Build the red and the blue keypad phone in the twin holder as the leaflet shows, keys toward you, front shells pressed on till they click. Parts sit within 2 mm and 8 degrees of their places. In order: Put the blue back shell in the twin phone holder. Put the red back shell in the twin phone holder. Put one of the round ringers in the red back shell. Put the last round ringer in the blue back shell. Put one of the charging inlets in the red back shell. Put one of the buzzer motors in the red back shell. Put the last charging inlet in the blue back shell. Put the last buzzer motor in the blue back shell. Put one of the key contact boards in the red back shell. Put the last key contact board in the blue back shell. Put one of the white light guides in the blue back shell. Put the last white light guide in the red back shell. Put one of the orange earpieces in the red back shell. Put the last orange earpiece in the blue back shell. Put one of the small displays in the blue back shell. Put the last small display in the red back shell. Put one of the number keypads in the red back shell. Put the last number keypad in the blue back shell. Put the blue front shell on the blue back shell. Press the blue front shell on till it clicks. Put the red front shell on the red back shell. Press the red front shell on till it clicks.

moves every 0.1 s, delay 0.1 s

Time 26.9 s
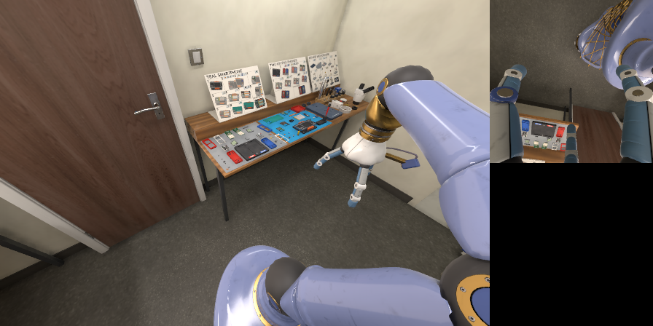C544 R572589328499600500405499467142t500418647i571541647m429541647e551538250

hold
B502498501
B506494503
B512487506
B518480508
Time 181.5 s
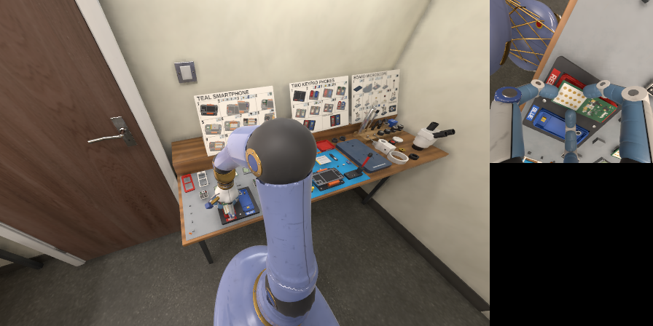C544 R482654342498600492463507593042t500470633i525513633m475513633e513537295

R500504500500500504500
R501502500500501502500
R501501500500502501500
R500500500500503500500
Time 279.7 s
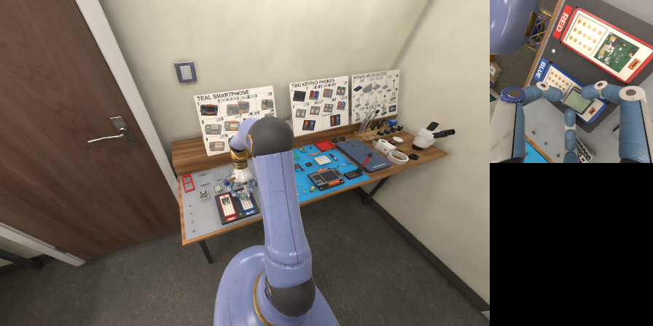C544 R498655357510592461468540586033t500477631i522511632m477511632e513550319

R499500501501500497500
R499500501
hold
hold
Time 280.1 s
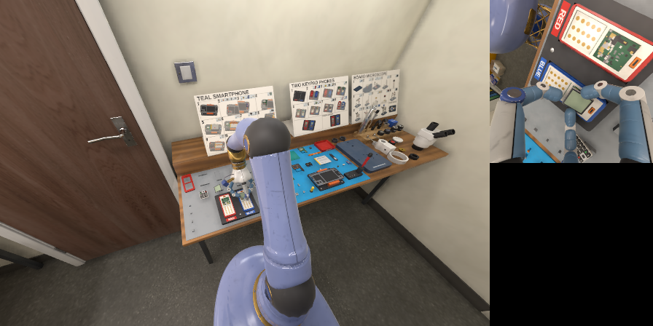C544 R498656358514592463470540587033t500477631i522510632m477511632e511550319

hold
hold
hold
Ri496500499m504500499
Rt500497501i499502500m501502500
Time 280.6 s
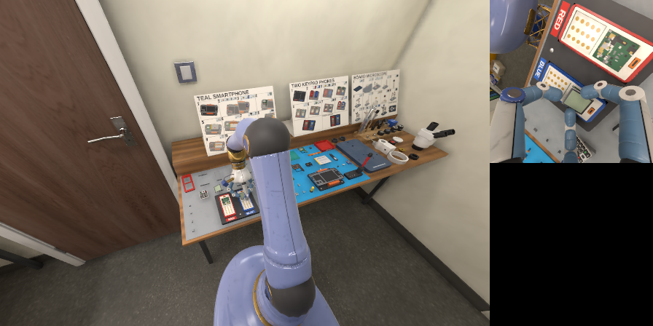C544 R498656358514592463470540587033t500477631i522510632m477511632e511550319

Rt500494501i503504500m497504500
Rt500493502i504505501m496504501
Rm496504500
Ri504504501
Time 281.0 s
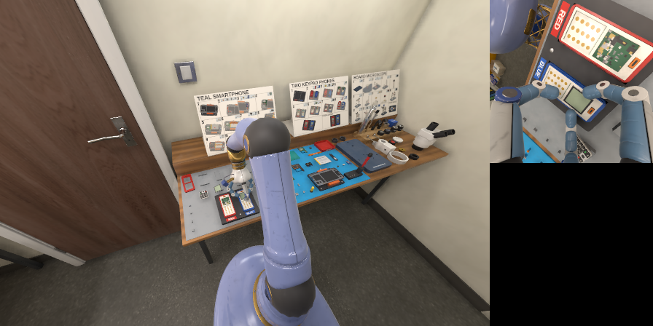C544 R498655358514592463470540587041t500471632i525513632m475514632e511550319

Rm497503501
Rm498502501
R500500500501500500500
R500500500503500501500
R500499499505500501500
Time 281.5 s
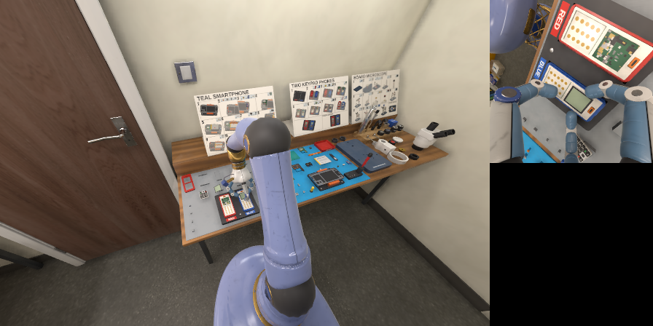C544 R498655358513592464470538587046t500469633i527515632m473516632e511549319

R501497499506500502500i502502502
R501496499507499502500i501501501m501500500
R500496499507499503500i499499500m501499500
R500496499507500503500
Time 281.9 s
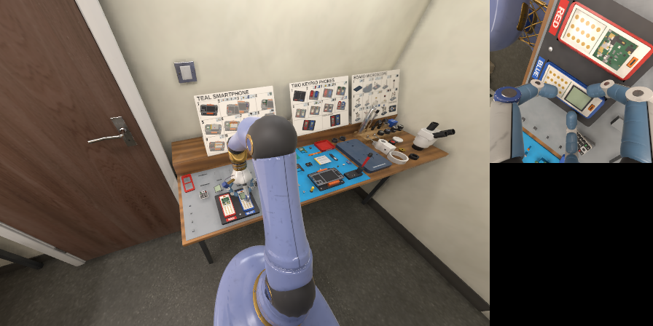C544 R498654358511596473469529590048t500469633i528517633m473516633e512546314

R501497500507500503500
R500497500507500502500
R500496499506500502500
R500496499507500503500
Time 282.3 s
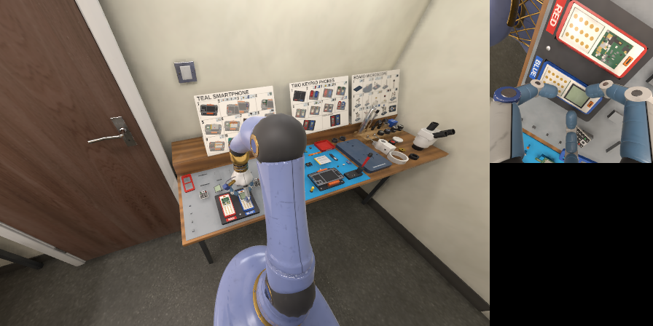C544 R498653358507598482468519593046t500469633i527516633m473516633e514543309

R501496499507500503500
R500497499507500503500
R500497499507500503500
R500497499507500502500
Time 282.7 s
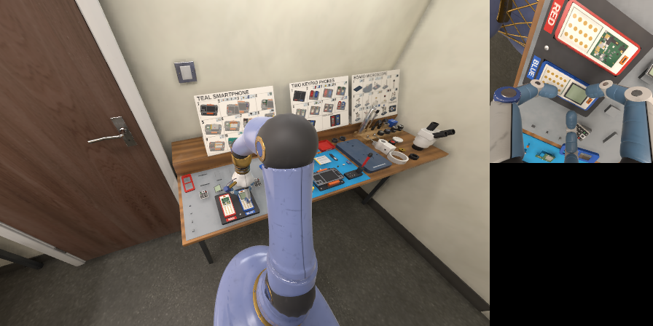C544 R498652358503600492467508594046t500469633i527516633m473516633e516539303

R500497500506500502500
R500498500504500502500
hold
hold
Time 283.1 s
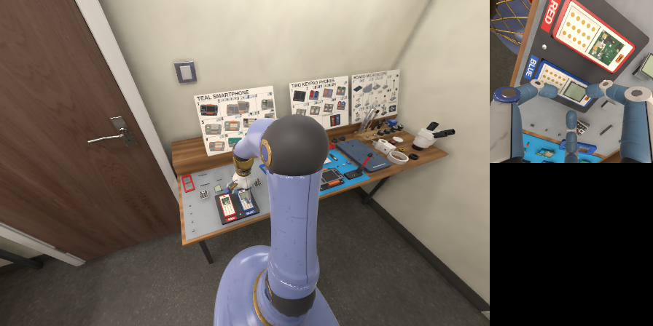C544 R498651358500600500467500594046t500469633i527516633m473516633e518537298

hold
R488499504t500499500
R475498509
R463499515500499500500
R456499517501498500500
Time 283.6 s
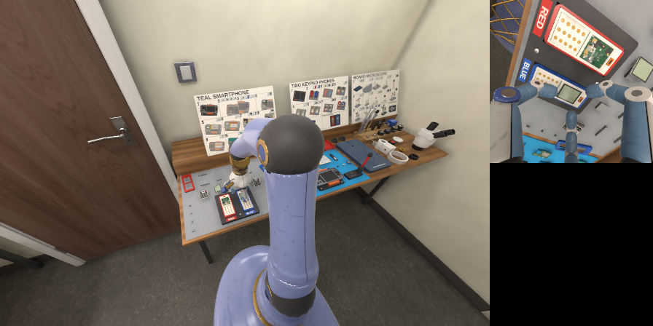C544 R493651360500600500467500594046t500469633i527516633m473516633e516538300

R452500519
R454500517500499500500
R463501514500499501500
R474501510501499501500
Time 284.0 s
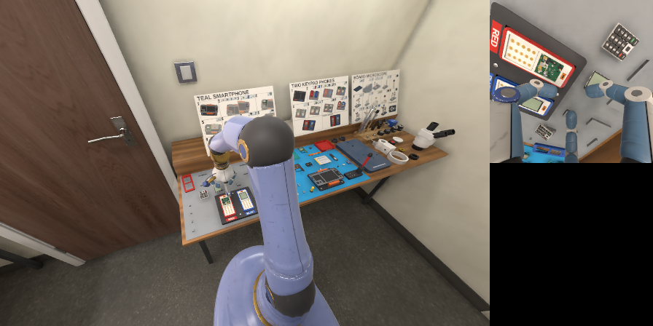C544 R477650366501600500465500594047t500469633i527516633m473516633e508543308

R487500505
hold
hold
hold
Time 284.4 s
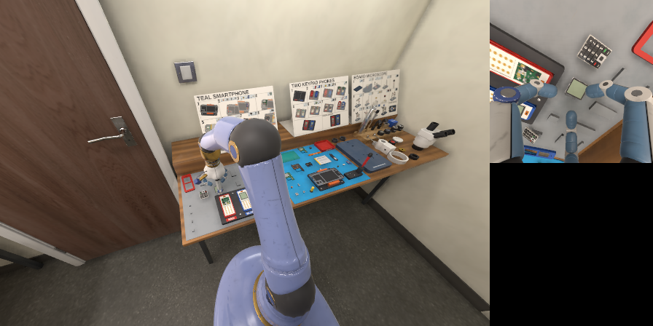C544 R467651369500600500464500593047t500469633i527516633m473516633e505546311

hold
hold
R501500500
hold
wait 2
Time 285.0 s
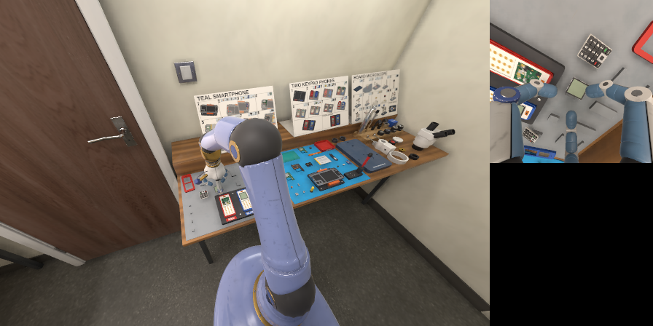C544 R467651369500600500464500593047t500469633i527516633m473516633e505546311

R500500500499500497500i499499499m501499499
R500501500498500495500t500502499i496497498m504498498
R499502501497500493500t500501500i499499500m501499500
R499503501497500493500i499499500m501499500
R499503500497501493500t500502499i496498499m503498499
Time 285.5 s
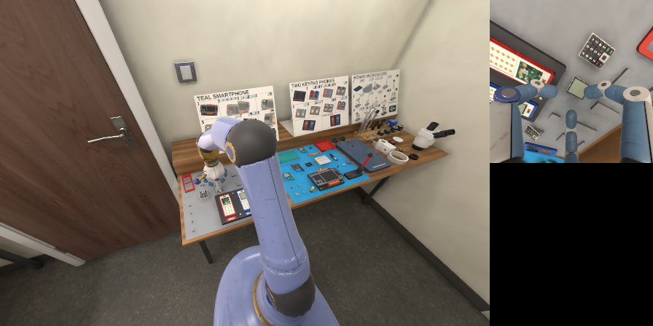C544 R467651369506600498464504593042t500470633i525514632m475514632e502548312

R500503500497501493500t500498500i500501500m500500501
R499503500497500493500t500502499i498499499m502499499
R499503500497500492500t500500501i502501501m498501501
R499503500497501492500t500501500i502501501
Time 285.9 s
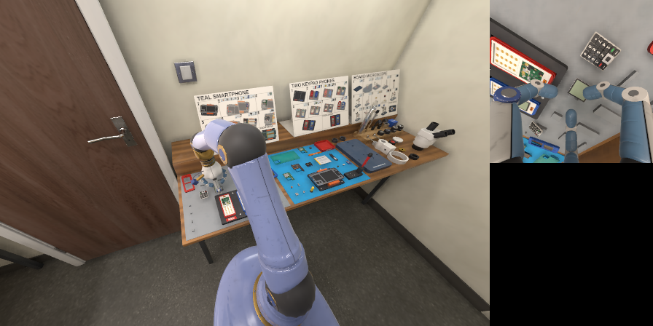C544 R467652369516598493466512593041t500469632i524514632m476514632e498551315

R499504500497501493500
R500506500498500493500
R500508500498500493500
R499513500
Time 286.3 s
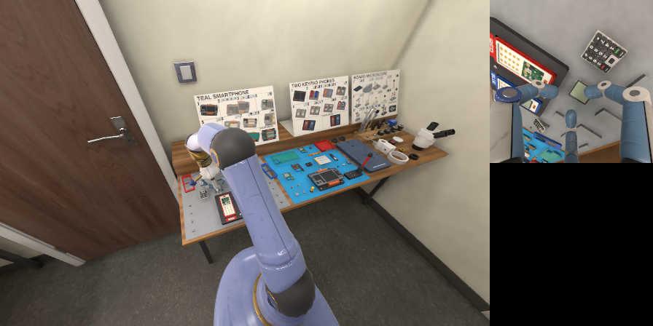C544 R467654369527596489468519593042t500470632i525515633m475514632e493556318

R500515500
R500510499500500500500
hold
R500501500
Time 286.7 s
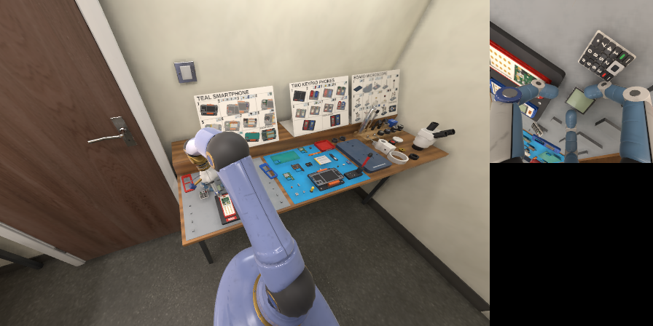C544 R467659369530595488469522593042t500470632i525515632m475514633e490559320

hold
Rt500504500i499499501m502499500
Rt500506500i496498501m504498500
Rt500502500i499499500m502499500
Rt500501499i497498499m503498499
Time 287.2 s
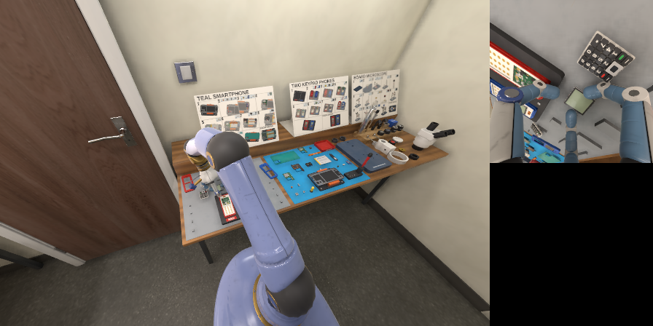C544 R467659369530595488469522593038t500474632i524514632m476513633e490559320

Rt500502498i495497497m505497497
hold
Rt500503499i494497497m505498497
Rm505499498
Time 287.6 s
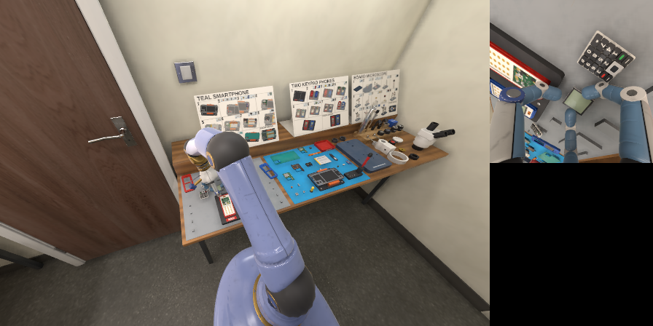C544 R467659369530595488469522593034t500476631i523512632m477511632e490559320

hold
Ri495499498
hold
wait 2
R501497500501500501500
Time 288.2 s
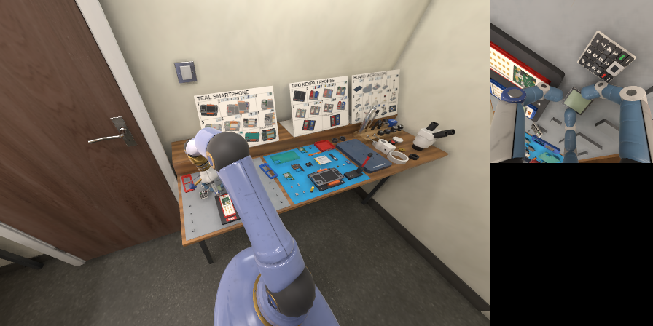C544 R467659369530595488469522593032t500478631i523511632m477511631e490559320

R501495500501500503500
R501493499502500505500
R500493500503500506500
R501494499503500506500
